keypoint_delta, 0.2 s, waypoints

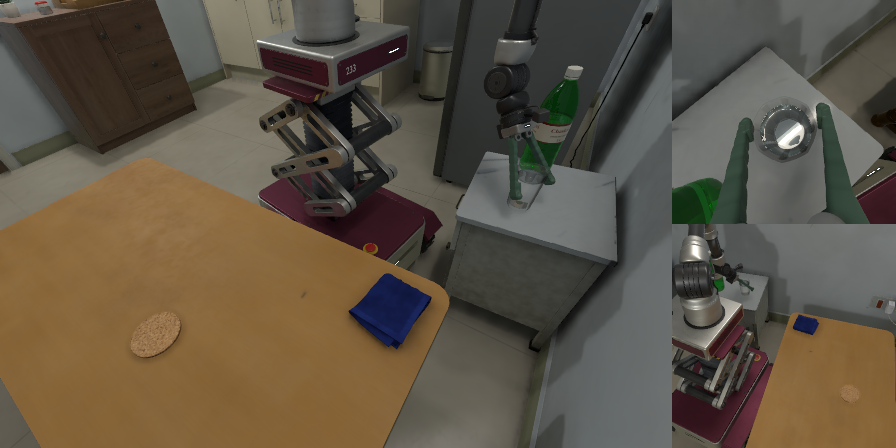R 441 488 609, 26 81 -53, -90 0 -45, 96. Camera 554, -5 68 73, 100 8 0

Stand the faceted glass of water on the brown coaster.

R500500500464499482535500518
